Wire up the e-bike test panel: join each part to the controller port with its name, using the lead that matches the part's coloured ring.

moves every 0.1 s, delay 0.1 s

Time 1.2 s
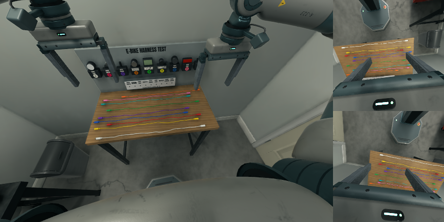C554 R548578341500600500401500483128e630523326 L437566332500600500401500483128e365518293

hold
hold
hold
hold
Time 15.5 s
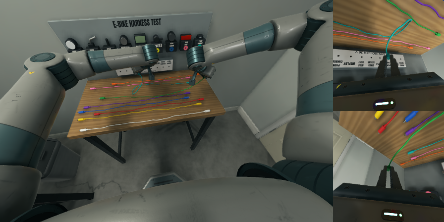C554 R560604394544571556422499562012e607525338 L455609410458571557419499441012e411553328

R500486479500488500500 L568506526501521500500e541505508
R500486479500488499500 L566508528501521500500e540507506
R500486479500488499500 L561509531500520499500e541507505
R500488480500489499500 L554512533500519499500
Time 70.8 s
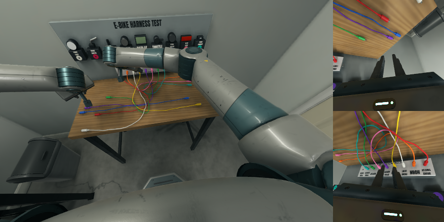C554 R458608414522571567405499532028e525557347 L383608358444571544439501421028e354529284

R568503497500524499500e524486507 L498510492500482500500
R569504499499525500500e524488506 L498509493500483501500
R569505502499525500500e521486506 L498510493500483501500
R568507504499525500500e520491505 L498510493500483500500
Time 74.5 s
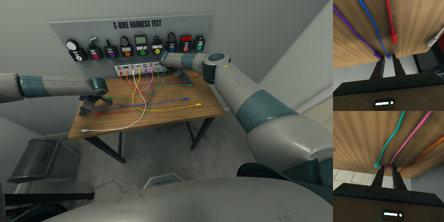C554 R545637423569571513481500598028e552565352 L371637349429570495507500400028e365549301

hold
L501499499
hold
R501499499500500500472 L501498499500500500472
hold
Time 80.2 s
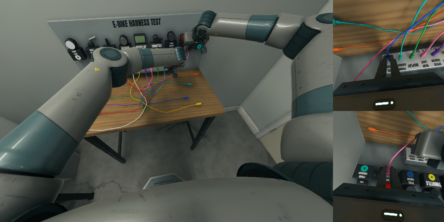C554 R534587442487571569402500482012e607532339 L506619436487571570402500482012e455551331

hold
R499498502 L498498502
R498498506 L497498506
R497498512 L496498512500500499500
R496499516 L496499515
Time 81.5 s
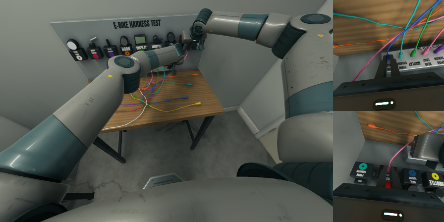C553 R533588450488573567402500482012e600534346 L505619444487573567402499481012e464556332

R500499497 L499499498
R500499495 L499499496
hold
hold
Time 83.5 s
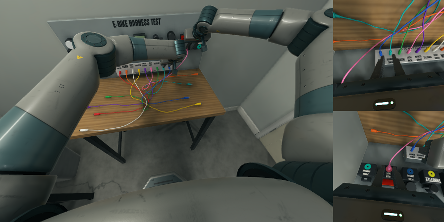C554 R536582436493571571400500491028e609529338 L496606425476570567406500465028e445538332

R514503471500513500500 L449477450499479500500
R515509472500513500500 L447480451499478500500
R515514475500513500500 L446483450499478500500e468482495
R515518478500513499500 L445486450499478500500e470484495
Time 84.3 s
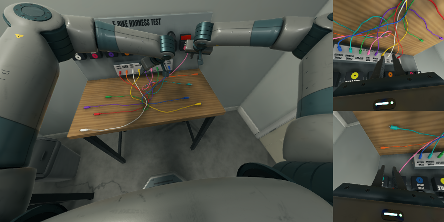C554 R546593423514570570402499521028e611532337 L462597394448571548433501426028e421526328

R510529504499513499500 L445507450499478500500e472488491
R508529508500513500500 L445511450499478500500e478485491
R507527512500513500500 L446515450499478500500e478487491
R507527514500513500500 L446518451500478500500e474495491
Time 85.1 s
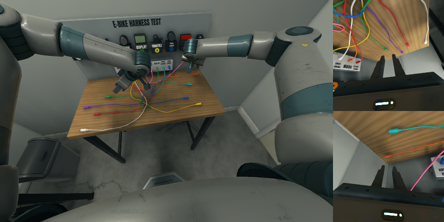C554 R552612431535571561413500549028e598542345 L427608363432571518475501403028e401523322

R509523517501513500500 L447527459499479500500e463521488
R510521517500513500500 L448527463500480500500e464521487
R510520516500512500500 L451527467500481500500e467521487
R509516514500509500500 L457524475500484500500
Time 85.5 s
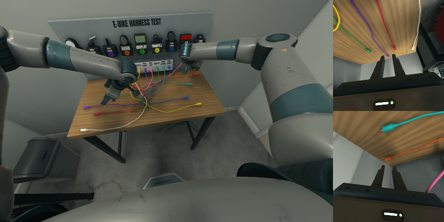C554 R555620438543571556421500562028e590548348 L410618350430571502498500400028e389530317

R509513511501507500500 L464520482500487500500
R507509508 L475515489500492500500
R506505506 L483510494
L491505497
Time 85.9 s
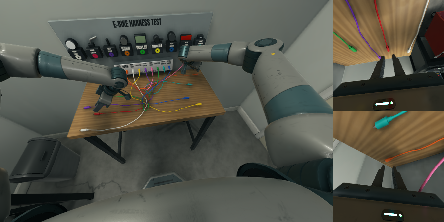C554 R558624441547571553425499566028e587551349 L400623346430571494509500400028e383533314

R502501501
hold
hold
hold
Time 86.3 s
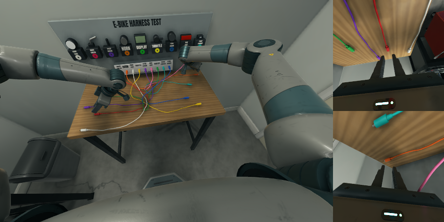C554 R558624442547571553425499566028e586552349 L399624346430571493510500400028e381534314

hold
hold
R501498499 L501499499
L501499500
hold
R501499499
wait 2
R501501499499503500509 L497508499
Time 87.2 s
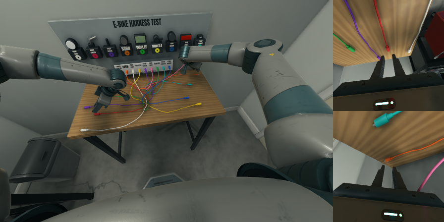C554 R559624442547571553425499566028e587551349 L399624346430571493510500400028e382534314

R502503500499506500500 L493516499
R504507501500511500500 L491525499
R505510502500514500500 L492527499
R506513502500516500500 L495524499e502515503
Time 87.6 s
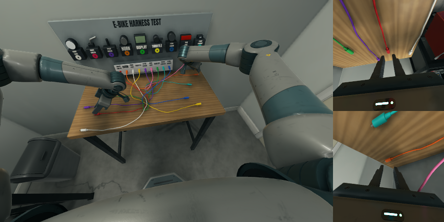C554 R560626442551571549430500572037e581554350 L397630346430571493510500400028e381539314

R506515501500516500500 L498517499500500500500
R505517500500514500500 L499509499
R505517500500511500500
R503516500500507499500
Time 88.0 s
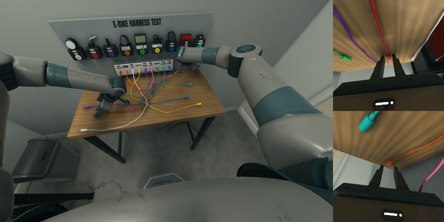C554 R561631443558571539444500583037e572559352 L396636346430571493510500400028e382541314

R502512500
R501507499
hold
hold
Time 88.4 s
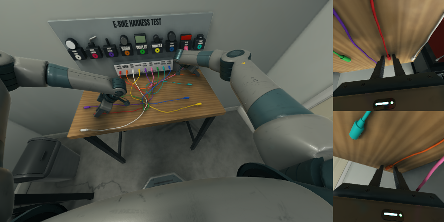C554 R562635444561571537448501585037e568562352 L396636346430571493510500400028e382541314

hold
R500499499500500501463 L500499499500500500472
hold
hold
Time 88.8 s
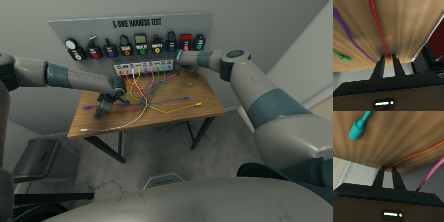C554 R562636444560571537448500585012e569562352 L396636346430571493510500400028e382541314

hold
hold
hold
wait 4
R501489494500499500500 L501491499500502500500
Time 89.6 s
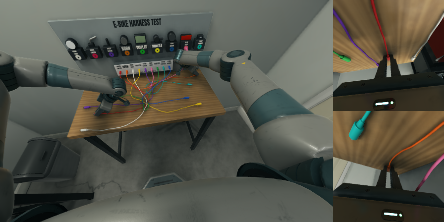C554 R562636444560571537448500585012e569562352 L396636346430571493510500400012e382541314

R501478488500497500500 L501482499500504500500
R499462480500493500500 L501471500500509500500
R495451472500489500500 L500465501500513500500
R487445467500487500500 L499461503500517501500e491471489
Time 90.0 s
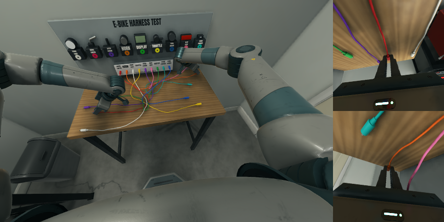C554 R561626439558571541442500581012e579554351 L396628346430571499501500400012e379536312

R479445463500486500500 L499459505500518501500e491467487
R469450461499486500500 L499459508500519501500e491468486
R462456460499486500500 L499460510500519500500e490470484
R455462461499485500500 L499462514500519500500e489472483
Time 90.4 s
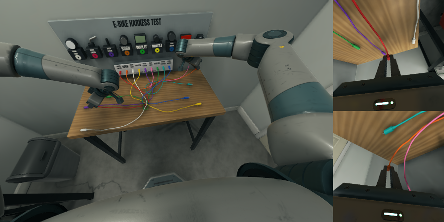C554 R553609427550571550429500571012e589542348 L396615349431571514480500402012e376525307

R449468461500485500500 L499463517500519500500
R444474462500485500500 L498466522500519500500
R440478463500485500500 L499468526500519500500
R437481466499484500500 L498472530500519500500
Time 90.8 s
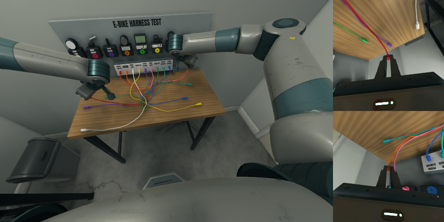C554 R535600415540571558418499557012e587536348 L395604356436571529459500409012e372517301

R437482469499484500500 L498476532500519500500e490487485
R435484472500484500500 L498479534501519500500e491490486
R434484475500485500500 L498480535501520500500e490492486
R432485479500485500500 L498481536501520500500e490495487
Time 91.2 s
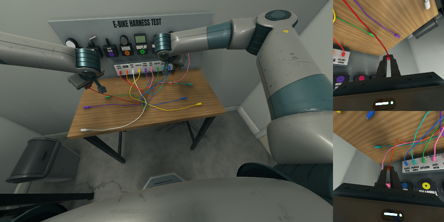C554 R514595405529571564409500542012e577532350 L395597367443571542440500420012e368513296

R430486483500485500500 L498481537501520500500
R429487488500484500500 L498483537501519500500
R428488492500484500500 L498485538500519500500
R429488497500484500500 L498485538500519500500
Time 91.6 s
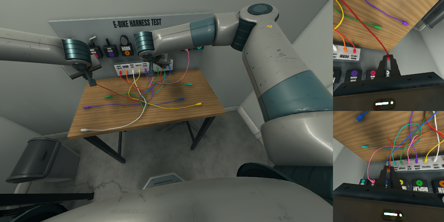C554 R490591401518571568403501525012e562529351 L394591380454571553424500435012e365512292

R428489501500484501500 L498487539501520500500e493501492
R429490506500484501500 L498488538501520500500e494503494
R429491510500483501500 L498490539501520500500e495505496
R431492517501483501500 L498492539501519500500e496509500
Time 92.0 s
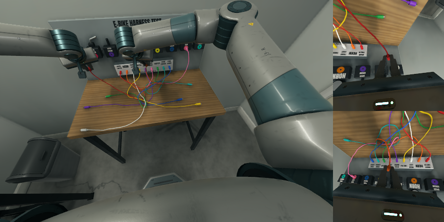C554 R469588402507571570400501510012e551528351 L393588391466571561413500451012e363512290

R434494524501483501500 L498494539501519500500e498509502
R442496532501485501500 L497496538501519500500e499509504
R451498537501486501500 L497498536500517500500
R465499539501489501500 L496500532500514500500
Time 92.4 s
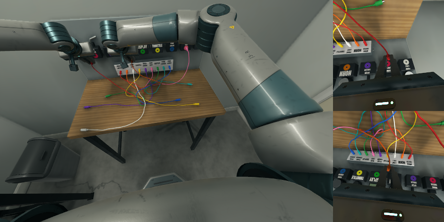C554 R446586412493571570401501490012e534531349 L392587406481571568404500473012e362515290

R477500536501491501500 L497500528501509501500
R488500529 L498500521501505501500
R495501520 L499500514
R499500511 L500499507
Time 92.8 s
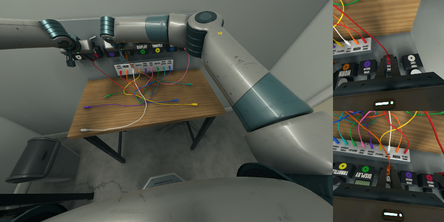C554 R439587422487571569402500482012e528534347 L391588414487571569402500482012e364517293

hold
hold
R502499499
hold
hold
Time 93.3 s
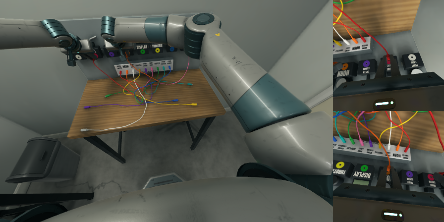C554 R439587424487571570402500482012e528534347 L390587415487571569402500482012e364518293

hold
hold
R503498499
L502498499
hold
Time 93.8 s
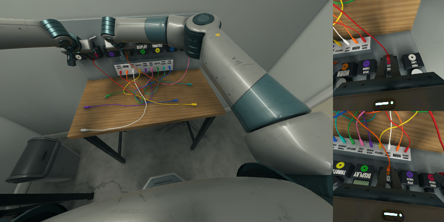C554 R439587424487571570402500482012e528534347 L390588415487571569402500482012e364518293

R502499499
hold
hold
R500499502 L501499502
R500499507 L500499507
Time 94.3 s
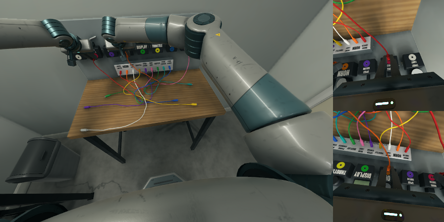C554 R439587424487571570402500482012e528534347 L391587415487571569402500482012e364518293

R499499512 L499499512
R498500516 L498499516
R497501519 L498499519e513505515
R498501520 L497500521e514505516
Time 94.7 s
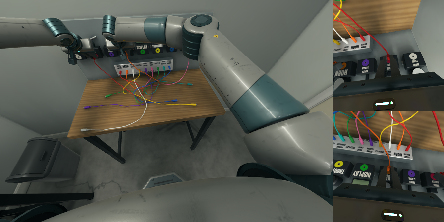C554 R438587427487571569402500482012e526535347 L390588419487571569402500482012e366518296

R498501519 L497500520
L498500516502500500500
L497500515
hold
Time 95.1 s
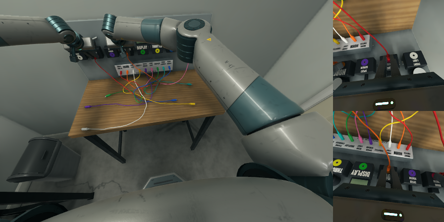C553 R437587432488572568402500482012e520537348 L389588423487573567402500481012e368519302

hold
R501500504 L499500505
R502499497 L501499497
R502499496 L501499495
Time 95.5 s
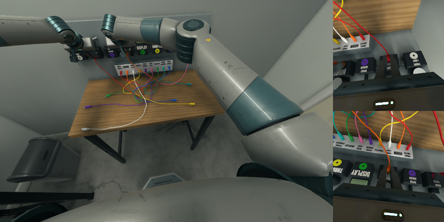C553 R437587432488572568402500482012e521537348 L389588423487573567402500481012e368519302

hold
hold
hold
hold
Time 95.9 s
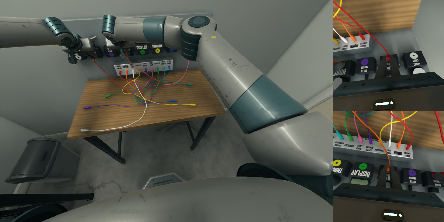C554 R438587428487571569402500482012e525535347 L390588419487571569402500482012e366518296

R503499498500500500516 L502499498500500500516
hold
hold
R501498498
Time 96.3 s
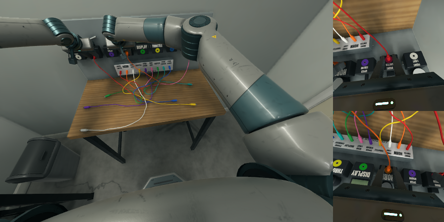C554 R438587428487571570402500482028e526535347 L390588419487571569402500482028e366518296

R501498498 L501498498
R501498498 L501497498
R503495494 L501494493
R506490488 L502489486500499500500
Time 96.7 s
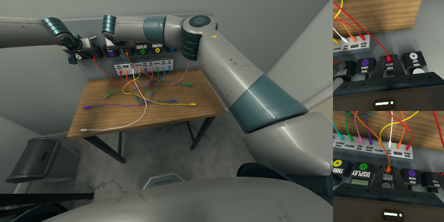C554 R438587428487571569402500482028e526535347 L390588419487571569402500482028e366518296

R513486479500504500500 L502485476500495500500e495488489
R523484472500511500500 L501482465500488500500e496483487
R535487468500517500500 L497483456500482501500
R543492468500520500500 L493487451500478501500e493493488
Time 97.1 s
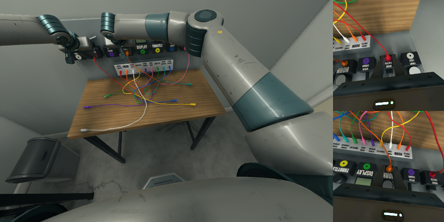C554 R443584421492571570401500488028e531530347 L390583411482571568403501474028e364513290

R548497471500521500500 L489493449500476501500e491501489
R551503474500522500500 L487497449500476500500
R553507476500522500500 L485502450500476500500
R554509478499522499500 L484505450499476500500
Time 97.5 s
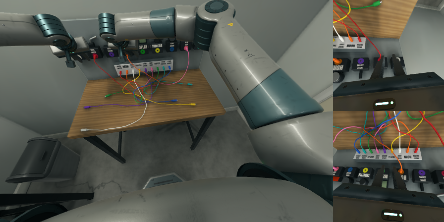C554 R456582413506570571400499509028e535527348 L387581397467570563412500453028e361513287

R554511479499522499500 L486509450499476500500e500499499
R554513479499522499500 L488514450499475500500e502500503
R553515478499522500500 L492521453499475500500e505503509
R551517477500522500500e512497501 L497528457499475500500e510508518
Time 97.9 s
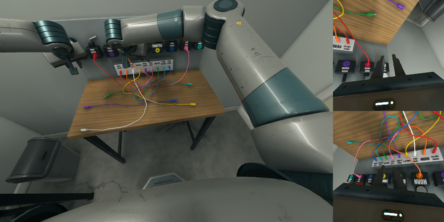C554 R475586405525571566406500535028e543528350 L381584379450571550430501429028e360512285

R549518476500522500500e508487498 L505535464499476501500e516512527
R548519474500522499500e503480496 L512540472500476501500e523517536
R546521471499522500500e500480495 L518543480500476501500e530522544
R543524468499522500500e498484496 L523545488500476500500e535526547
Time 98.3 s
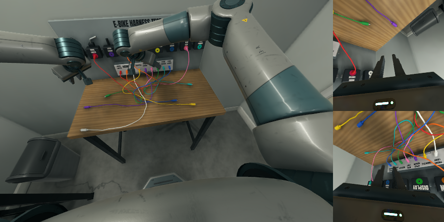C554 R489592399538570560416499555028e545524350 L382594368439571536449500414028e363515291

R538527466499522500500e495491497 L527545496499476500500
R533529463499522500500e490497498 L528543503500476500500
R528531462499522500500e490506500 L529540511500476500500
R525533461500522500500 L529536518500477500500
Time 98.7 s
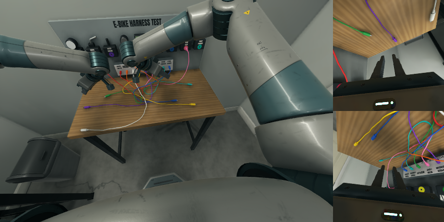C554 R502601388552571548432500574028e545520348 L389609366431571518475500403028e375524307

R521536463500522500500 L529531525500477500500e556531540
R519537466500521500500e489522504 L527525530500478500500e557530535
R516536473499518500500e487517502 L524517531501481500500e554527530
R512532481499515500500 L519511529501484500500e547526523
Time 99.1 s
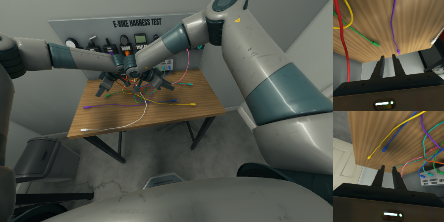C554 R509614375563571532455499589028e541526349 L399621375429570496505499400028e397537322

R507526488500511500500 L513506524501489500500
R504520494500507500500 L509502518
R502512498 L506501512501497500500
R501506499
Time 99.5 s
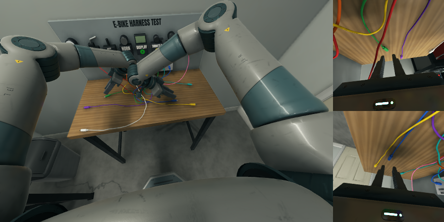C554 R512623371567570524466500594028e539531349 L404624383430571487518500402028e407542327

hold
hold
hold
hold
hold
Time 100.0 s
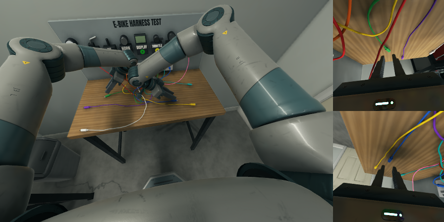C554 R512624371567571524467500594028e539531350 L404624384430571487519500402028e408543327

L499499499
R500499499
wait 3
R502502500500502500500 L498501499500497500500
R503506501500505500500 L496505498500494500500
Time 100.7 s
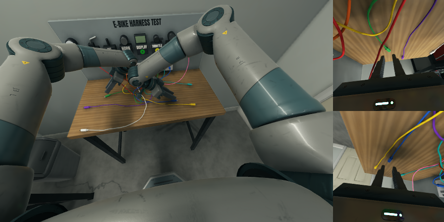C554 R512624371567571524467500594028e539532350 L404624384430571487519500402028e408543327

R505513503500509500500 L492511497500490500500
R506518504500512500500 L490516496500487500500
R505522503500511500500 L490521496500487500500
R504523502500509500500 L492523496500489500500
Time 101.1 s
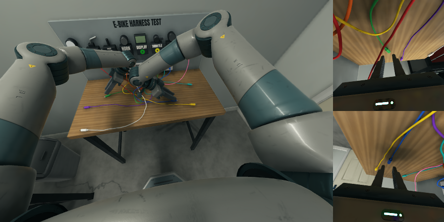C554 R513629373569571516477500597028e538537350 L401628384433571479530500405028e410549328

R503520500 L495519497500493500500
R502514500 L497514498
R501507499
L500503499
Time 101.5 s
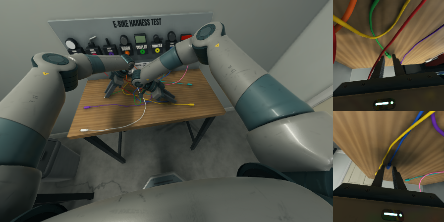C554 R514635373570570512483501598028e537542350 L399635383435571473538500408028e412554328

R500501499501500501500
L501500499
hold
hold
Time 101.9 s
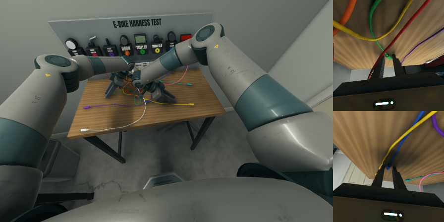C554 R514635373570570512483500598028e537542351 L399636383435571473538500407028e412555329

hold
R501501499500500501471 L500499499500500500472
hold
hold
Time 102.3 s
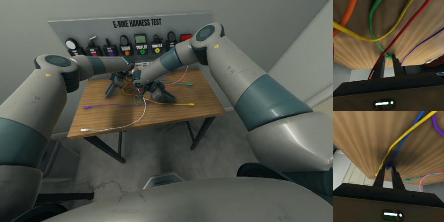C554 R514635373570571512483500598012e537542351 L399636383435571473538500407013e412555328

hold
hold
hold
R501500499500500500513 L501498498500500500512
